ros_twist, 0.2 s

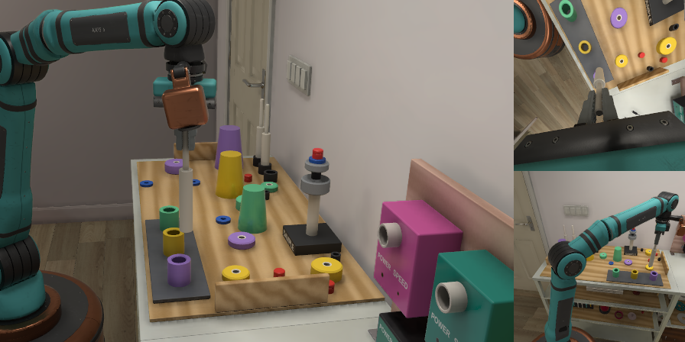R 708 -201 1118, 0 1 -100, 94 34 0, 11. Base. Camera 1162 -1150 1436, -29 90 -33, 95 32 4

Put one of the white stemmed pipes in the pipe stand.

twist: {linear: {x: 0.001, y: -0.076, z: -0.101}, angular: {x: -0.01, y: 0.00, z: -0.07}}
gripper: {position: 0.007}
cmd_vel: {linear: {x: 0.000, y: 0.000}, angular: {z: 0.00}}
